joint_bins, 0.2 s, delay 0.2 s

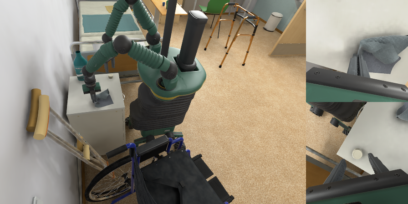R joints 11 26 11 129 -11 26 -127, 394 -203 812, 0 0 -100, 68 73 0, 66. L joints -5 53 14 90 -18 39 -56, 531 74 754, 0 0 -100, -99 -12 0, 3. Torso joints 573. Base. Camera 419 992 1708, -23 -64 -73, -97 24 10

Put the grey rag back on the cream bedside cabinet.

123 142 122 127 123 115 133 154 128 127 128 129 128 127 128 104 128 128 128 128
